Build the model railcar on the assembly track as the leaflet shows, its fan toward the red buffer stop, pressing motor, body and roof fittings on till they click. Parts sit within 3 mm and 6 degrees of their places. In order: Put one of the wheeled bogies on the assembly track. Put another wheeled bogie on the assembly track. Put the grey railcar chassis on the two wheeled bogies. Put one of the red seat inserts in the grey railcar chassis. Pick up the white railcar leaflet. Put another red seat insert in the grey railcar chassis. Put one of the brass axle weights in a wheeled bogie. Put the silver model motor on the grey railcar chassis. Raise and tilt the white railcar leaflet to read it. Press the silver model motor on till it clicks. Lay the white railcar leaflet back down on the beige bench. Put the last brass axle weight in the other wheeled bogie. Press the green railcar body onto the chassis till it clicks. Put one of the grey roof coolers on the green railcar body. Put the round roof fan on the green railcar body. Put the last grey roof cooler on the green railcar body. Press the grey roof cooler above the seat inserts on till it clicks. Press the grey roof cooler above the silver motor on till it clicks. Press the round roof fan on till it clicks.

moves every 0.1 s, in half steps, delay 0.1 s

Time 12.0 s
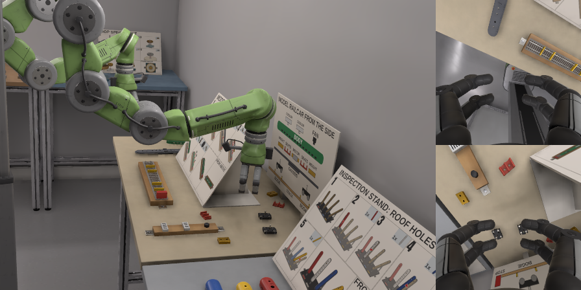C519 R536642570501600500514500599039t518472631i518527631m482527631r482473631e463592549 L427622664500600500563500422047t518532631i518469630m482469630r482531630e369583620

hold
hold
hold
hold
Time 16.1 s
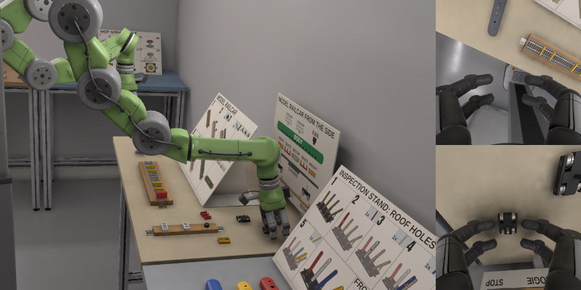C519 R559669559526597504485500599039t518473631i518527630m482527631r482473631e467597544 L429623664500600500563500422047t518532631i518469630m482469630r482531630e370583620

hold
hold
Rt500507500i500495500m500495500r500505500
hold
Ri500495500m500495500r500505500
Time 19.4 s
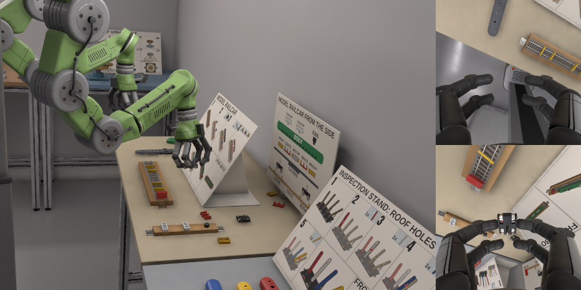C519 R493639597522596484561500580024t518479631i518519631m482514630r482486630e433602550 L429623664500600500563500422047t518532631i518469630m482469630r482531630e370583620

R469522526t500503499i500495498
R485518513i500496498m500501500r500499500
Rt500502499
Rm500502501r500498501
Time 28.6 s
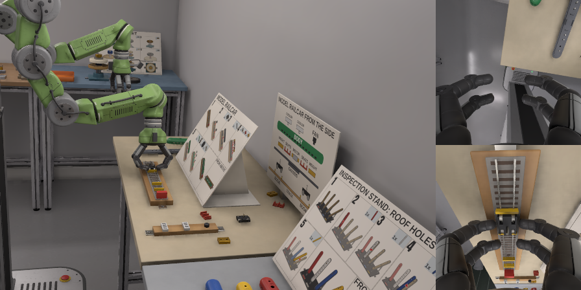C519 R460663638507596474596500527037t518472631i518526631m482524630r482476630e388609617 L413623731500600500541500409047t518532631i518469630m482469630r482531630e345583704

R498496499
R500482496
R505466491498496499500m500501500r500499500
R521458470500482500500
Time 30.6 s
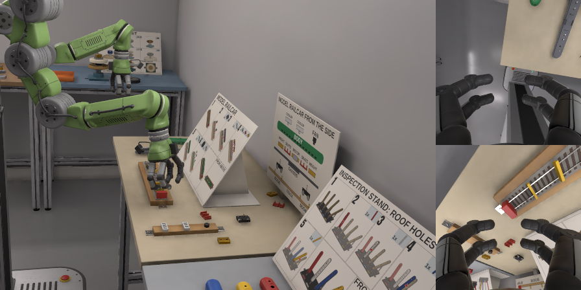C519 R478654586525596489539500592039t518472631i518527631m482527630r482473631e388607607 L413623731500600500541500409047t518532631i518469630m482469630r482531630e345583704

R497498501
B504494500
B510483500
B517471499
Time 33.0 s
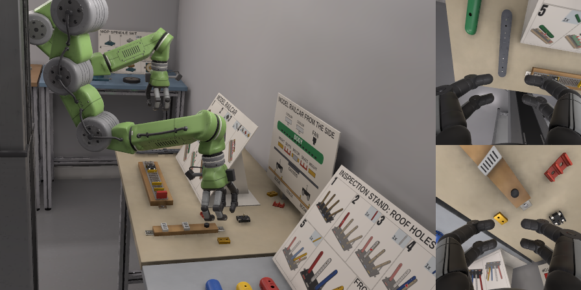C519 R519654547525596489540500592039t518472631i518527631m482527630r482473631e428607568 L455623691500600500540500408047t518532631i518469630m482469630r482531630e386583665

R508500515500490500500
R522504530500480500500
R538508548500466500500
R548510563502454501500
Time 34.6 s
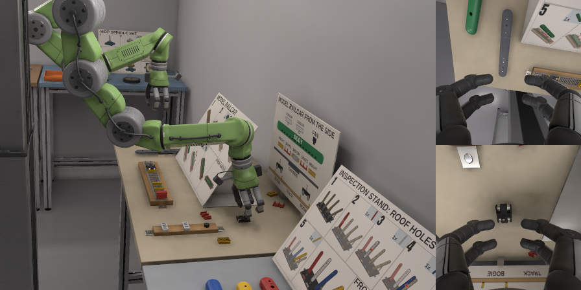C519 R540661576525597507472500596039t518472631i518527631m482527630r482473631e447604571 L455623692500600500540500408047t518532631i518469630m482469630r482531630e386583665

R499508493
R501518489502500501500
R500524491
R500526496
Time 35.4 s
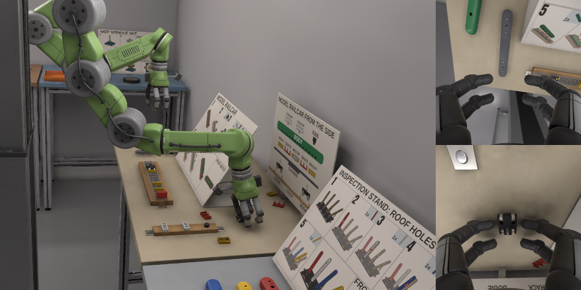C519 R540669574525597508472499596039t518472631i518527631m482527630r482473631e448604570 L455623692500600500540500408047t518532631i518469630m482469630r482531630e386583665

hold
hold
Rt500506500i500495500m500495500r500505500
hold
Ri500495500m500495500r500505500
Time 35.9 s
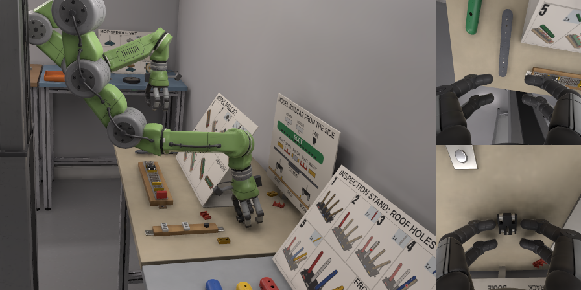C519 R540669574525597508472500596031t518477631i518524630m482524630r482476631e448604570 L455623692500600500540500408047t518532631i518469630m482469630r482531630e386583665

Ri500495500m500495500r500505500
Rt500501500i500495500m500495500r500505500
Rt500502500
Rt500499500i500499500
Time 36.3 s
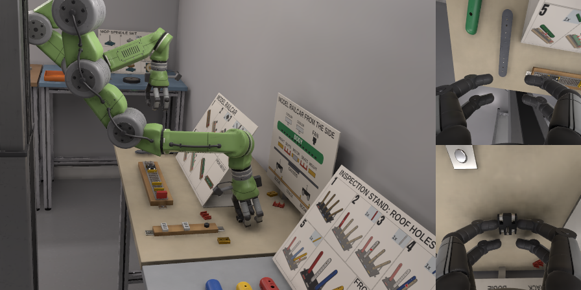C519 R540669574525597508472500596025t518479630i518520630m482518630r482482630e448604570 L455623692500600500540500408047t518532631i518469630m482469630r482531630e386583665

Rt500502498i500494497m500495497r500505497
Rt500505497i500490495m500491495r500509495
Rt500507497i500489495m500490495r500510495
R498490499t500507499i500491498m500495499r500505499
R496476498500504500500t500504500i500495499m500501502r500499502
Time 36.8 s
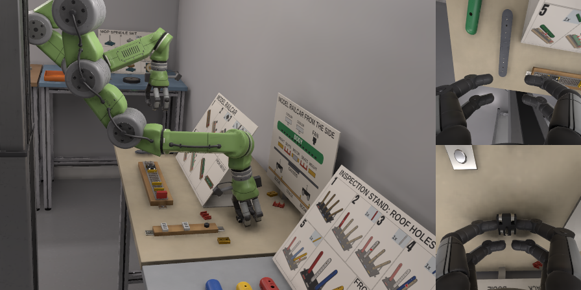C519 R540669574525597508472499596023t518479629i518518629m482509626r482491626e448604570 L455623692500600500540500408047t518532631i518469630m482469630r482531630e386583665

R487466486500516500500m500504503r500496503
R472466469500532500500t500502499i500496498m500504502r500496502
R458466452500544500500i500496499m500503502r500497502
R450468441500552500500m500502501r500498501
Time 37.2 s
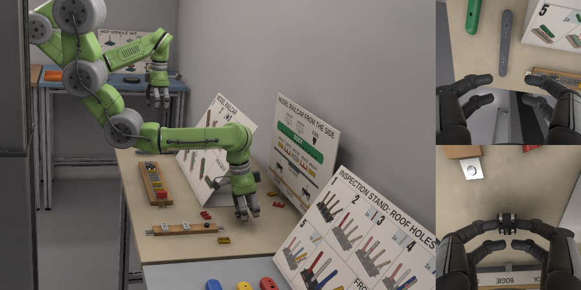C519 R537663569526597504488499599024t518479631i518518631m482512629r482487629e442605570 L455623692500600500540500408047t518532631i518469630m482469630r482531630e386583665

R446472436500558500500
R447474435499560502500i500496498m500501500
R449476438499556502500t500502499i500497498m500501500r500499500
R454478443499550502500i500497499m500502501
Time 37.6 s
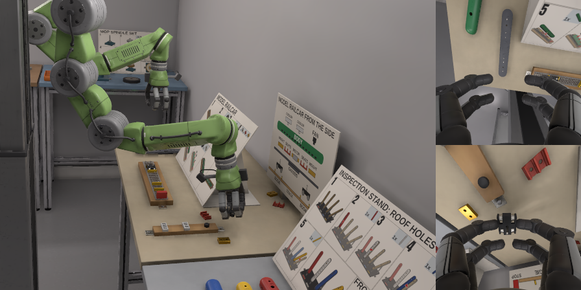C519 R526657556525597493528499596024t518479631i518518631m482514629r482486629e433607569 L455622692500600500540500408047t518532631i518469630m482469630r482531630e386583665

R461482454499540502500t500501499i500498499r500498500
R471486466499530502500t500502499i500497499m500501500r500499500
R482492479499518502500t500503499i500496498m500499499r500501500
Rt500504499i500495498m500497499r500502499
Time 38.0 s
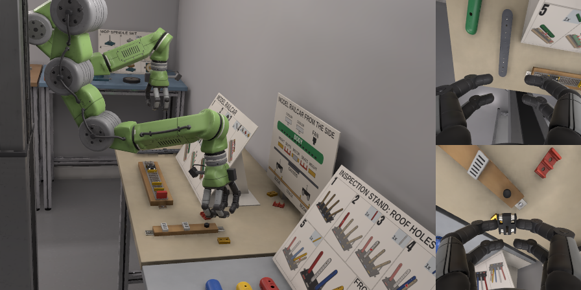C519 R518654547522597487552499585024t518478630i518519631m482515630r482485629e430607568 L455623692500600500540500408047t518532631i518469630m482469630r482531630e386583665

Rt500503499m500498499
Ri500496498
R497498501t500502499m500501500
B497502500
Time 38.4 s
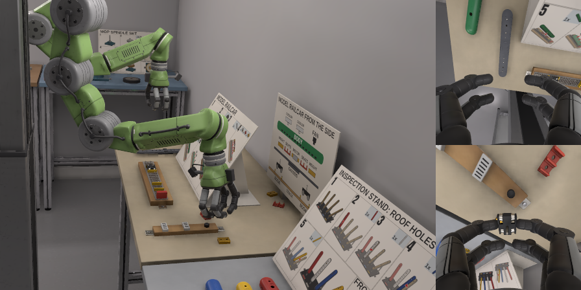C519 R518653547521597486554500584024t518479631i518519631m482513629r482486629e430607568 L455623692500600500540500408047t518532631i518469630m482469630r482531630e386583665

B487507500
B474514501
B461521501
B452526502
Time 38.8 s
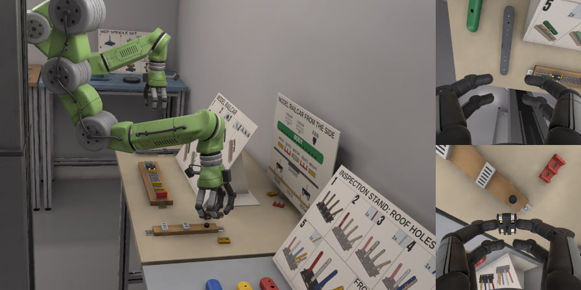C519 R512654548521597487553500585024t518479631i518518630m482514629r482486629e419607571 L449623693499600500540501408047t518532631i518469630m482469630r482531630e375583667

B447529502
B448528502
B454525501
B463520501
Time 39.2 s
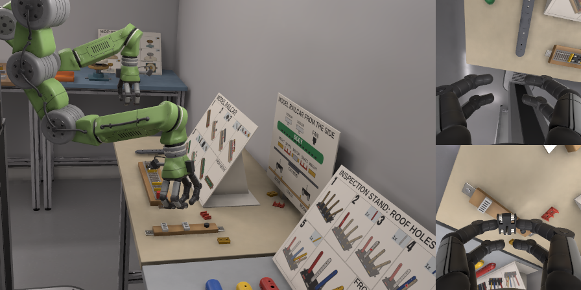C519 R485652555522597486553500585024t518479631i518518630m482514629r482486629e396607576 L421622700500600500541500409047t518532631i518469630m482469630r482531630e352583673

B476514501
hold
hold
hold
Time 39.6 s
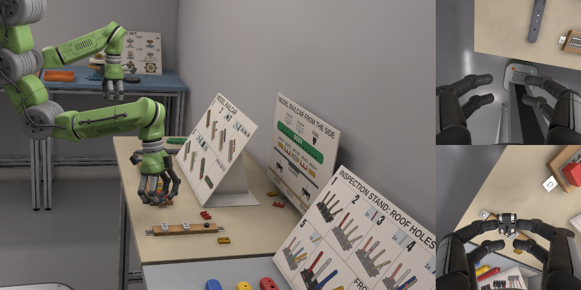C519 R477653558522597486553500585024t518479631i518518630m482514629r482486629e390607578 L412622702500600500541500409047t518532631i518469630m482469630r482531630e345583675

hold
hold
hold
hold
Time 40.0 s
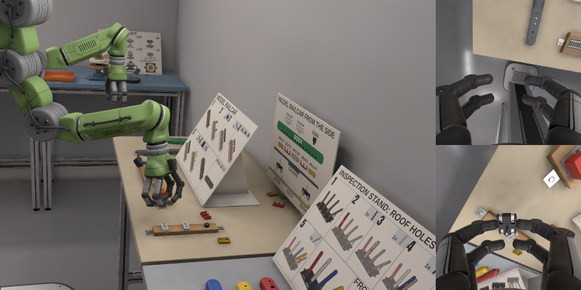C519 R479654557521597487553500585024t518479631i518518630m482514629r482486629e390607578 L414623702499600500541500409047t518532631i518469630m482469630r482531630e345583675

hold
hold
hold
hold
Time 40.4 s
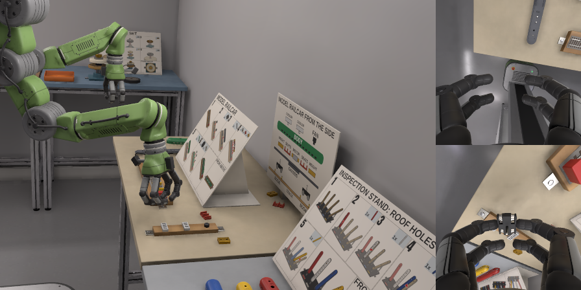C519 R478653558522597487553500585024t518479631i518518630m482514629r482486629e390607578 L413623702500600500541500409047t518532631i518469630m482469630r482531630e345583675

R494498515500506500500 L510508499
R489498535500514500500 L522520498
R486500558500526500500 L538532498500502500500
R484502578500536500500 L551542499500504500500
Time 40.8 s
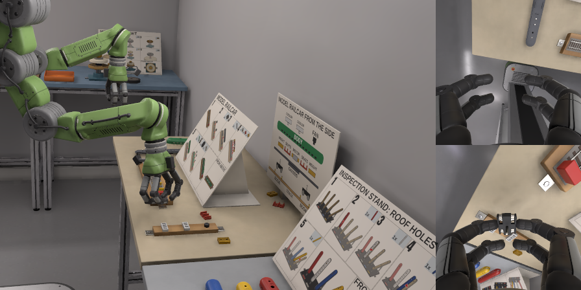C519 R477653562521597485559500581024t518479631i518518630m482514629r482486629e389607580 L417625702499600500541500409047t518532631i518469630m482469630r482531630e349585676

R481502595500544500500 L565550498501504498500e549518516
R480504606500550500500 L575558496499504497500
R478504609500552500500 L579560494499504497500
R477506606500552500500t500504498i500495498m500499499 L579560494499504497500
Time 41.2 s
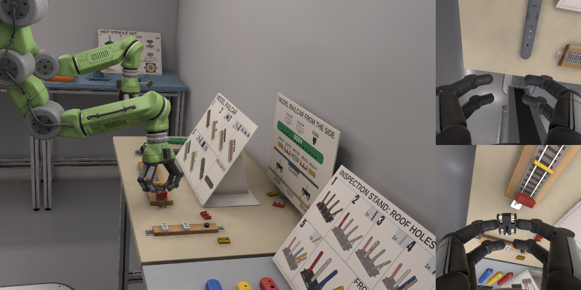C519 R473654582515596478582500558024t518479631i518518630m482514629r482486629e390607584 L431637701498600500538501408047t518532631i518469630m482469630r482531630e361590680

R480508594502546501500r500501500 L576560494500504496500
R484512578502538501500 L576560494500504496500
R490516547502524501500m500499500 L576560494500506496500
R495520522503512499500t500503499 L574560495
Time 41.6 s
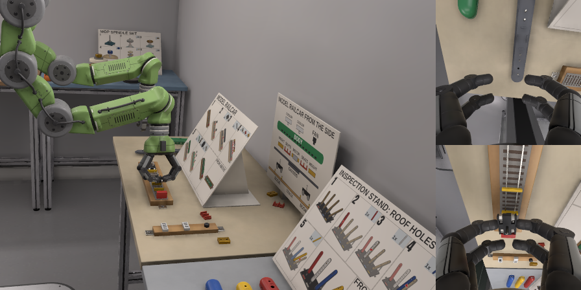C519 R470656601508596474595500530024t518479630i518518630m482514628r482487629e394607589 L448650700498600500535500406047t518532631i518469630m482469630r482531630e376593682

R497514505503504499500i500496499m500500501r500499501 L562556496500504496500
Rt500502499m500501501 L549548495
L530538496
Ri500497499m500501501r500498501 L513528498
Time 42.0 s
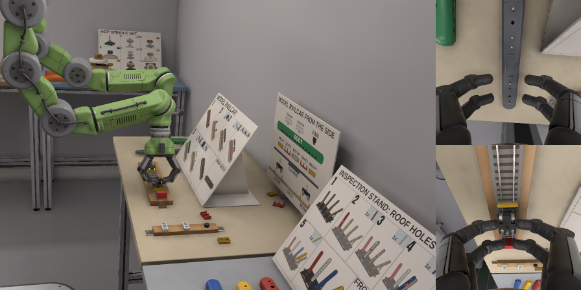C519 R470659602507597475596500527024t518479631i518519631m482514629r482487629e394607589 L461661699499600500533500406047t518532631i518469630m482469630r482531630e386593684

R498498499m500502501 L503516499
Rt500501499i500498499
Rt500501500r500499500
Ri500497499 L497500501500502500500
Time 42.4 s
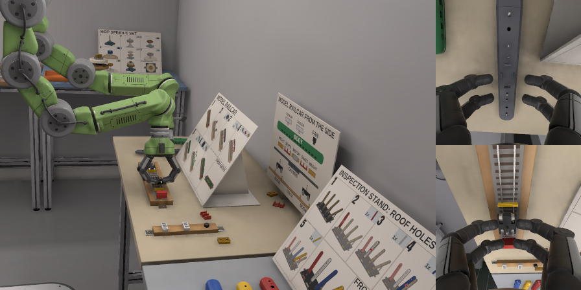C519 R469659602507597475596500527025t518478630i518519631m482515630r482485630e394607589 L462664699500600500533500406047t518532631i518469630m482469630r482531630e386594684

Rt500503499i500496498m500499499r500501499
L498498499500500500500
Rt500505498i500495498m500497499r500502499
Rt500504499m500498500
hold
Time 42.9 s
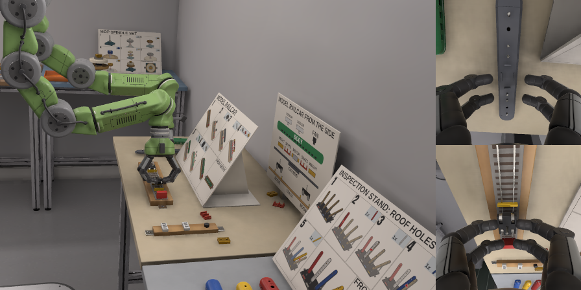C519 R470659602507597475596500527024t518479631i518519631m482513629r482486629e394607589 L462664699500600500532500405047t518532631i518469630m482469630r482531630e386594684

hold
hold
L496498500
hold
Rt500503499i500496499m500501501r500500501
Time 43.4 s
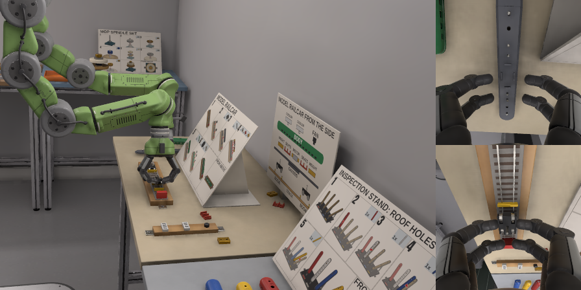C519 R470659602507597475596500527024t518479631i518519631m482513629r482486629e394607589 L461664699500600500532500405047t518532631i518469630m482469630r482531630e386594684

Rr500499501
Rt500502499
R498502499500502500500i500496499m500501500
R499510502499502502500
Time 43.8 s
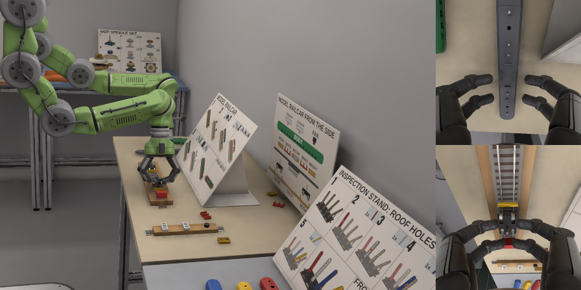C519 R470659602507597475596500527024t518479631i518519631m482514630r482486630e394607589 L461664699500600500532500405047t518532631i518469630m482469630r482531630e386594684

R499514502498502503500m500501500r500499500
R499512502i500497499
R497508501
hold
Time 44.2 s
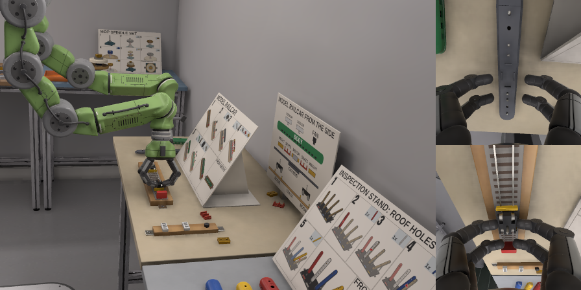C519 R470662602505596474597502526024t518479631i518519631m482515630r482485630e395607589 L461664699500600500532500405047t518532631i518469630m482469630r482531630e386594684

hold
R498498499
hold
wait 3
R498498499500500496500 L497508501
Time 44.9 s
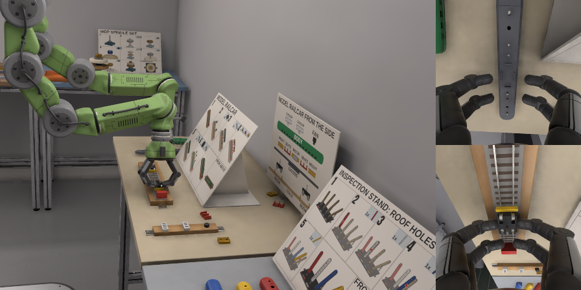C519 R470662602505596474597502526024t518479631i518519631m482515630r482485630e395607589 L461664699500600500532500405047t518532631i518469630m482469630r482531630e386594684

L497516501
R498502499500498496500 L497522501
R498504499 L497524501
R498506499 L500520500
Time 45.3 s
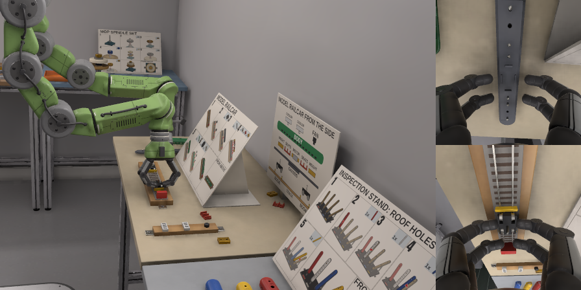C519 R470662602508596474596499526024t518479631i518519631m482515630r482485630e394608589 L461669699500600500532500405047t518532631i518469630m482469630r482531630e386595684

L498514499
R498502499 L498508499
hold
Li500500501m500500501r500500501
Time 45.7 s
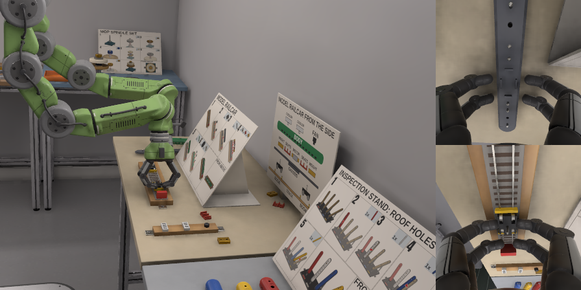C519 R470663602508596474596499526024t518479631i518519631m482515630r482485630e394608589 L462670699500600500532500405047t518532630i518469630m482469630r482531630e387595684

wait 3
Rt500501500i500497499 Lt500498500i500502501m500502501r500498501
Ri500499500 Lt500492500i500508500m500508500r500492500
Rt500499500i500501500 Lt500489500i500512500m500512500r500488500
Rt500499500m500502500r500498500 Lt500488500i500512500m500512500r500488500
Rt500498500i500502500m500503500r500497500 Lt500499500i500505500m500505500r500495500
